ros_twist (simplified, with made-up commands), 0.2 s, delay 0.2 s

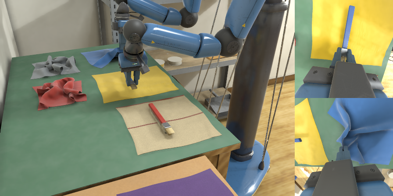R 429 -275 871, 10 18 -98, 0 -98 -18, 2. L 489 40 847, -2 -31 -95, -100 7 0, 20. Base. Camera 762 927 1312, -30 -81 -50, -93 36 -2

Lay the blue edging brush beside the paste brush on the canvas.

right_twist: {linear: {x: -0.005, y: 0.036, z: -0.043}, angular: {x: -0.17, y: 0.09, z: 0.02}}
right_gripper: {position: 0.000}
left_twist: {linear: {x: -0.013, y: 0.176, z: 0.004}, angular: {x: 0.00, y: 0.00, z: 0.04}}
left_gripper: {position: 0.000}
cmd_vel: {linear: {x: 0.000, y: 0.000}, angular: {z: 0.00}}
